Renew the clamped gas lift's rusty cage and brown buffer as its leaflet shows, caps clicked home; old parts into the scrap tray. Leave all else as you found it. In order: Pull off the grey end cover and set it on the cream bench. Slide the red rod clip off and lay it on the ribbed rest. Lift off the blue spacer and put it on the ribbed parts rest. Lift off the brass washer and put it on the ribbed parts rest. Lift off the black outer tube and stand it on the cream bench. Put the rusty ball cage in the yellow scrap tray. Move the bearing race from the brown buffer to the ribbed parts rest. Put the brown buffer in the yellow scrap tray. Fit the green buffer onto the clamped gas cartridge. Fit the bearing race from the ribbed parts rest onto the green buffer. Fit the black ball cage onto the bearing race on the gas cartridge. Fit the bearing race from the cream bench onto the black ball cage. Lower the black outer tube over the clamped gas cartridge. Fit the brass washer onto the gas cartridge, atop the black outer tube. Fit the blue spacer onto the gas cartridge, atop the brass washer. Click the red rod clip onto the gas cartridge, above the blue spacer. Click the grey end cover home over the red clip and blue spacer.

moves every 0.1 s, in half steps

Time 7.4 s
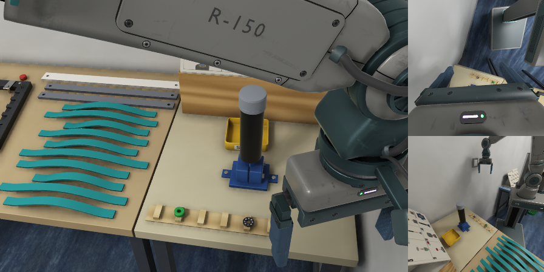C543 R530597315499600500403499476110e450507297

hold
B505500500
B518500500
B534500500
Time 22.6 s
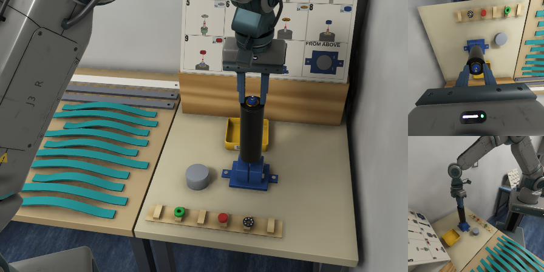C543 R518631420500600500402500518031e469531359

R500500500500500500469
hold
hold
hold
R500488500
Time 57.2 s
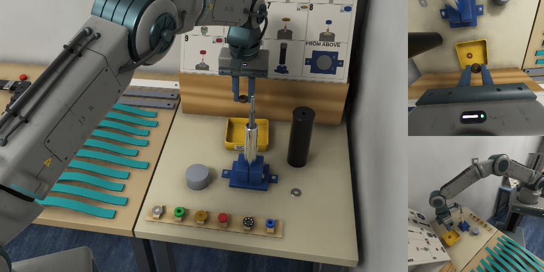C543 R516660455499600500402499518023e474568385

R500600508
R498586504
R500564503
R500536500
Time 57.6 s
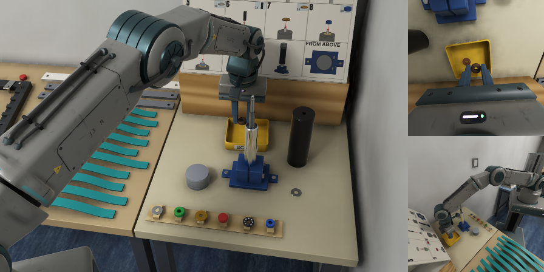C543 R516677456499600500402500518023e475580389

R501516499
hold
hold
hold
R500518500
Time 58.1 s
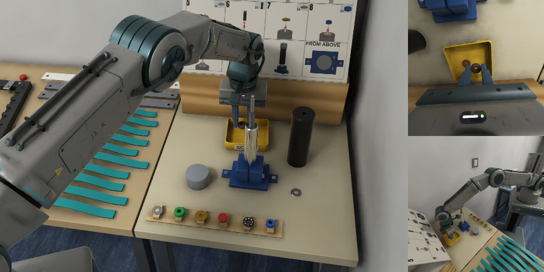C543 R516679456500600500402500518023e475581389

R500534500
R499542501
R499532501
R499520499
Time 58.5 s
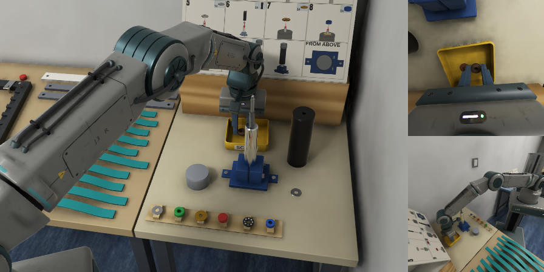C543 R516686456500600500402500518023e476586390

R501506499500500500511
R500506500500500500500
hold
hold
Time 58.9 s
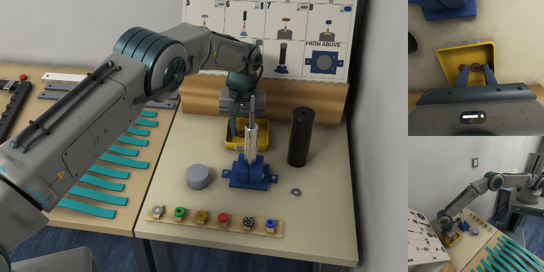C543 R516687456500600500402500518034e475586390

R501502499
R501478499
R500448497
R499412499
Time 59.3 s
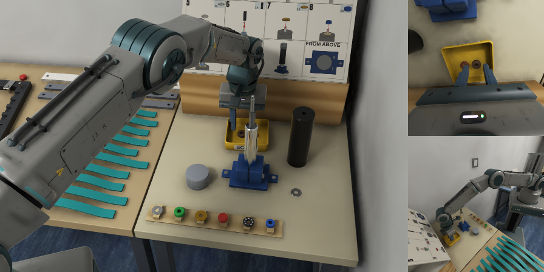C543 R516680456500600500402500518034e475583389

R496392496
R496382493
R492382486
R485386476
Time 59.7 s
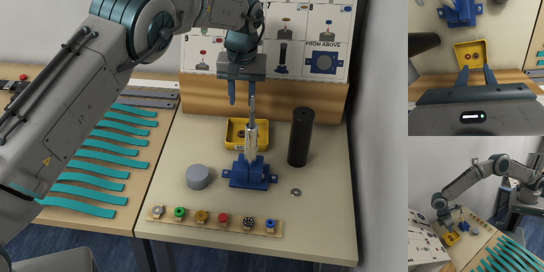C543 R515656454500600501402500518034e473566385

R478390466e484406460
R467404448e479398449
R456424431
R448462414
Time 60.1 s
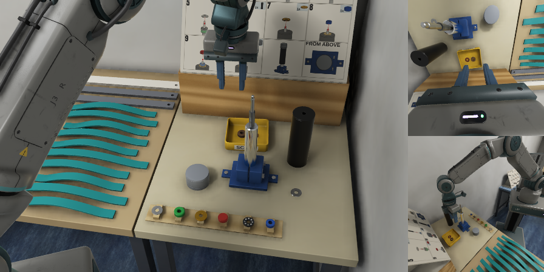C543 R508638443500600501402500518034e468545375

R443496405
R441530404
R443546408
R445560411
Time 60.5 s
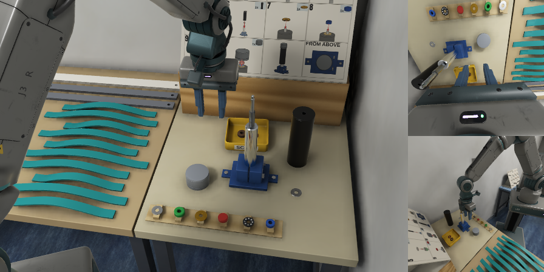C543 R496645423500600501402500518034e462531365

R448564414
R448568417
R448568420
R449572421
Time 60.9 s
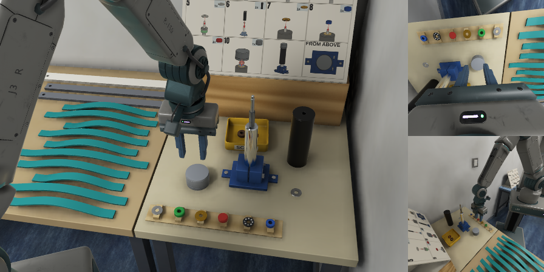C543 R485659406500600501402500518034e460528362

R452576424
R458584433
R465586443
R477576461
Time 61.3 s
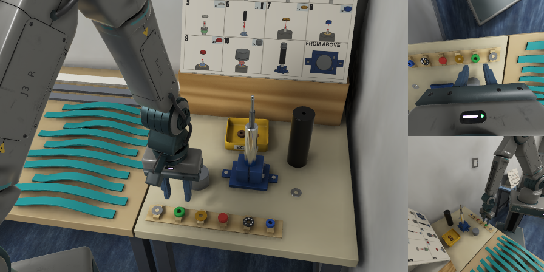C543 R477676393500600500402500518034e462533366

R489556483
R497530494
hold
R500500500
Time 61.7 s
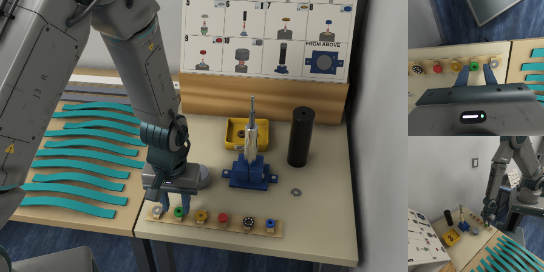C543 R476681392500600500402500518034e464538371

hold
R501502501
R506516503
R510528504
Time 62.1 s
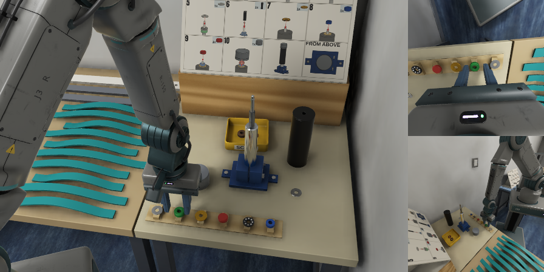C543 R477683392500600500402500518034e465539371

R508524503
hold
hold
R499500499500500500466
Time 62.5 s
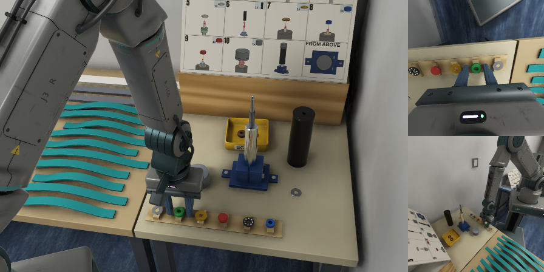C543 R478685392500600500402500518033e466541373

R500500500
hold
hold
R500496500
R500478500
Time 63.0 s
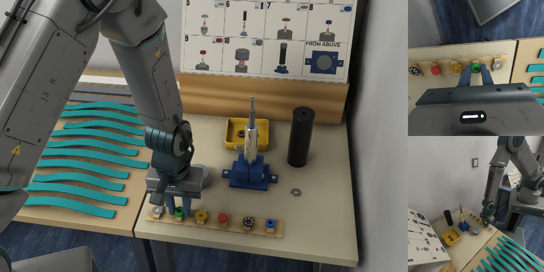C543 R478685392500600500402500518023e466541373

R504452502
R515424510
R526404519
R540396528
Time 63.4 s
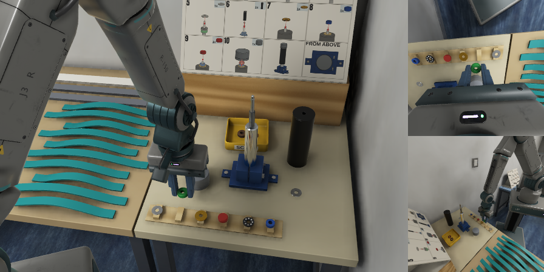C543 R482668395500600500402500518023e463531364

R547398532
R554402537
R557406539
R558408541
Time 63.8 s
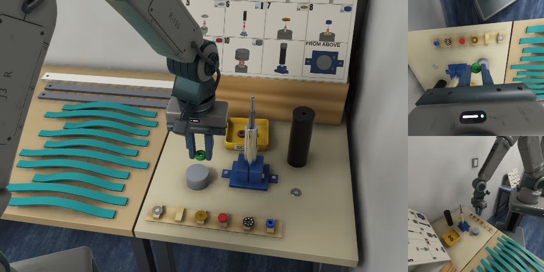C543 R493648403500600500402500518023e460524355

R558410541
R560410542
R564412544
R568416545
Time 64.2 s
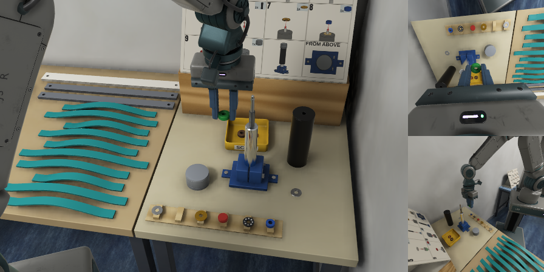C543 R505630411500600500402500518023e461523352

R567424547
R561448544
R552478537
R535512525
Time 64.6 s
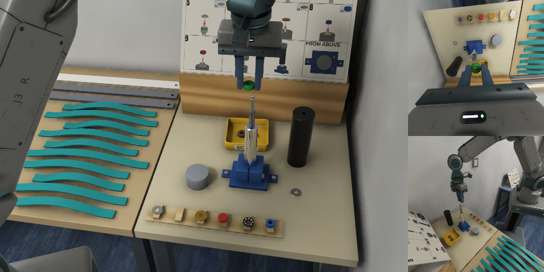C543 R517621420500600500402500518023e466527356

R517532512
R504528502
hold
hold
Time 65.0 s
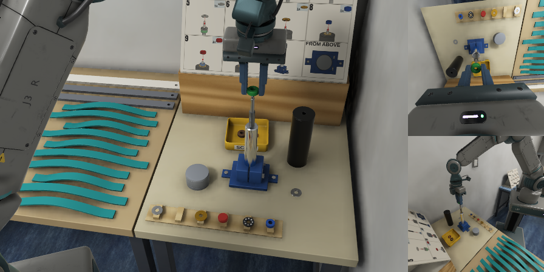C543 R518625420500600500402500518023e468530358

hold
R500508500
R499518501
R499522501
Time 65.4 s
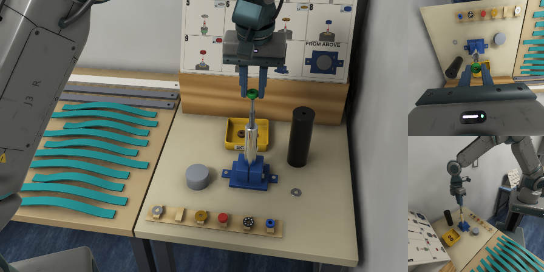C543 R518628421500600500402500518023e468531358

R500520500
R500514500
hold
hold
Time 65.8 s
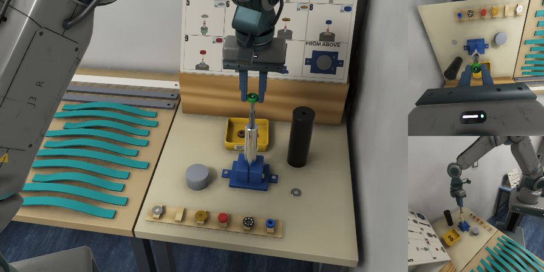C543 R518630421500600500402500518023e469531359

hold
R499514499
R499528499
R499536499e514514506
R499534499
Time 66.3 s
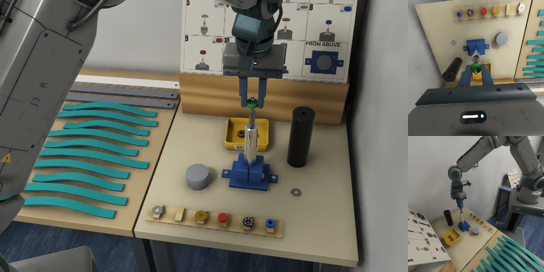C543 R518635421500600500402500518023e470533360

R499522499
R499508499500500500511
hold
hold
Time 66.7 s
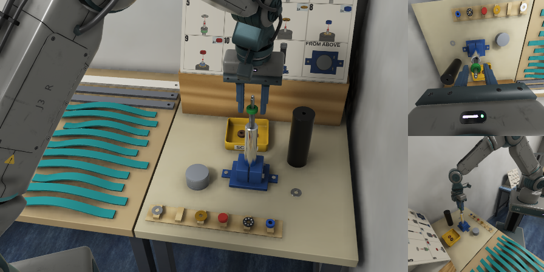C543 R518637420500600500402500518034e471534361

hold
R501496501
R500484500
R500468500
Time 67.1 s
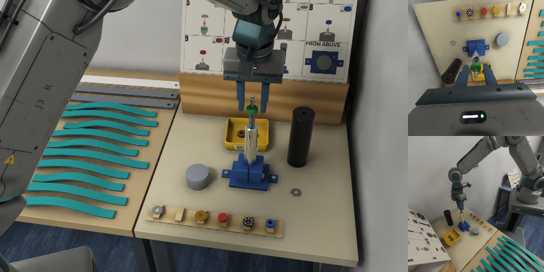C543 R518635420500600500402500518034e471534360

R500448500
R496438498
R482450490
R462474481
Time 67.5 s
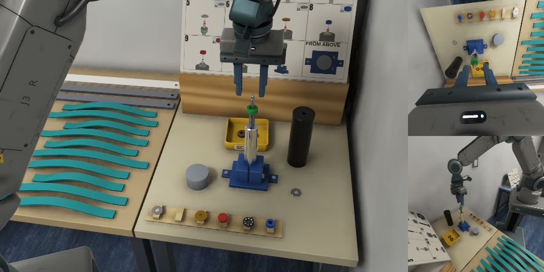C543 R516625419500600500402500518034e468529357

R438508470
R422534464
R413550458
R412556457
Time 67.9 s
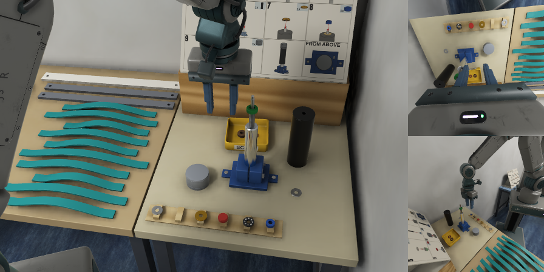C543 R500632412500600500402500518034e460523353

R415560457
R416564459
R419566461
R420572463
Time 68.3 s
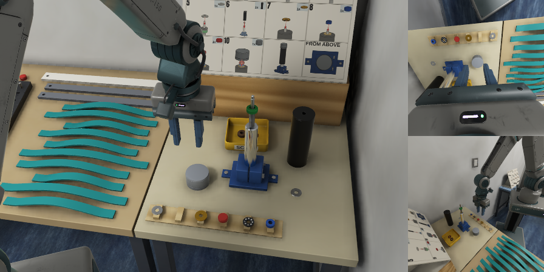C543 R483645403500600500402500518034e455520353

R427578464
R433584467
R441588470
R448594475
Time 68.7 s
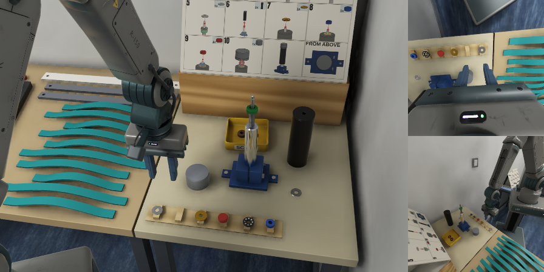C543 R470663397500600500402500518034e454524360

R461600482
R473600487
R486580494
R494554497
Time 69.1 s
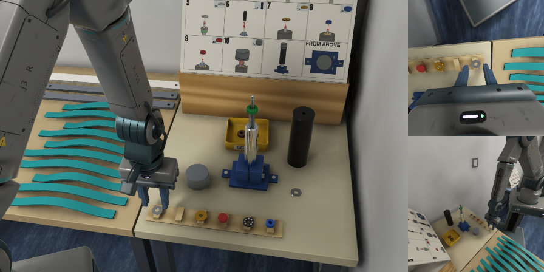C543 R465681394500600500402500518034e456536374

R500526500
R500510500
hold
hold
R501510501
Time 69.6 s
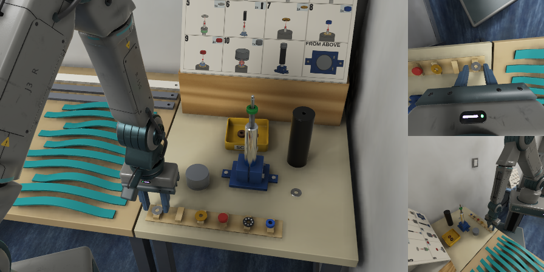C543 R465683394500600500402500518034e457539376

R500520503
R500518503
hold
R500500500
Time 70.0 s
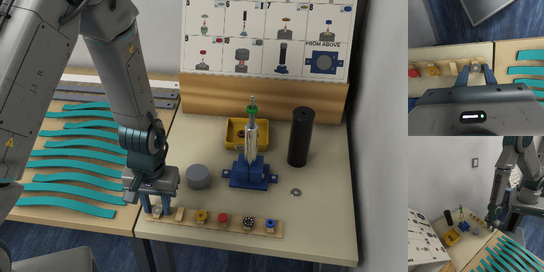C543 R465686395500600500402500518034e458541378

R500500500500500500466
hold
hold
hold
R500496500
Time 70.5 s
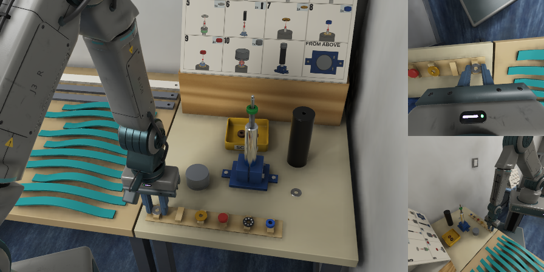C543 R465686395500600500402500518024e458541378

R501480501
R506458503
R522434509
R539418518
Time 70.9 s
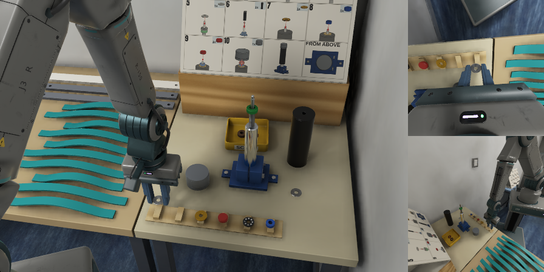C543 R468677396500600500402500518024e457535373

R555412525
R560414528
R564416530
R566418531
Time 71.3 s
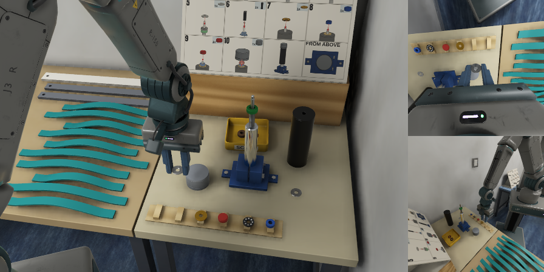C543 R480659402500600500402500518024e458527361

R567420533
R567422533
R569422534e513492476
R570424533e516498482
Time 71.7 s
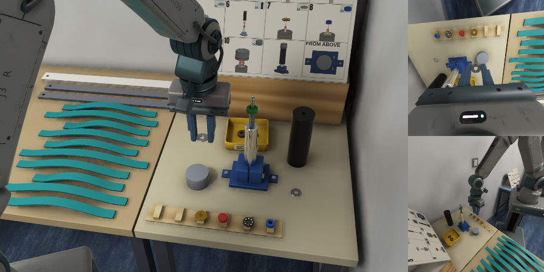C543 R494643409500600500402500518024e460524355

R571424534e517502489
R571424534
R571426534
R570432533
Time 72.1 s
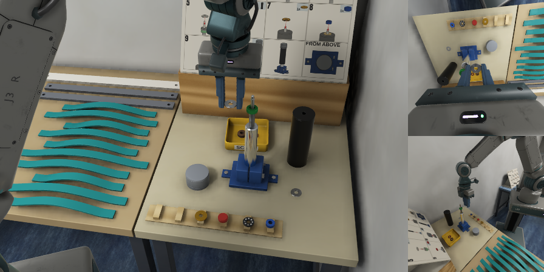C543 R509627416499600500402499518024e463525354

R563452531
R553478527
R534508518
R515526507
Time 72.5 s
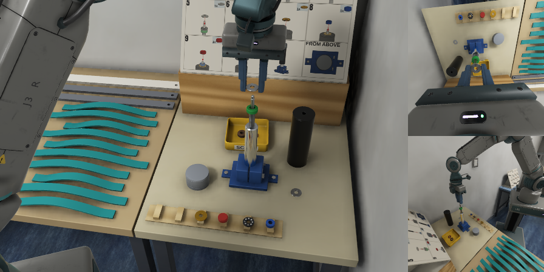C543 R518624421499600500402499518024e468529357

R503524500
hold
hold
hold
R500508500
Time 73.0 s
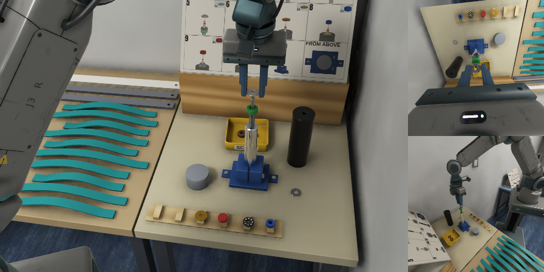C543 R518626420500600500402500518024e469530357

R500516500
R500522500
R500520500
R499514499
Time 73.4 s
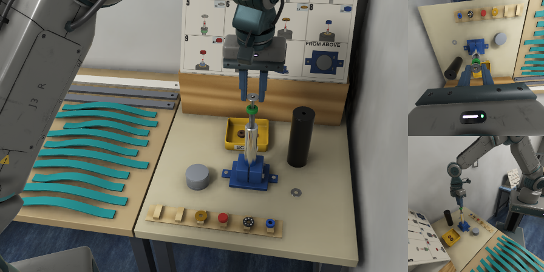C543 R518630421500600500402500518024e470532358

hold
hold
R499522499
R499538499
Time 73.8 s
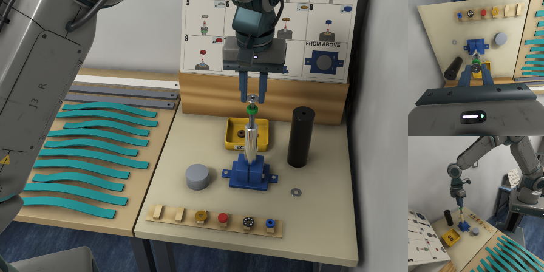C543 R518631421500600501402500518024e470532359

R499536499
R500524497499500501511
hold
R499498499
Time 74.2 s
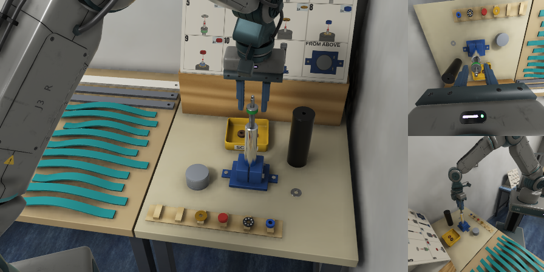C543 R518635420500600500402500518036e471534360

hold
R499498501
R500486500
R500472500
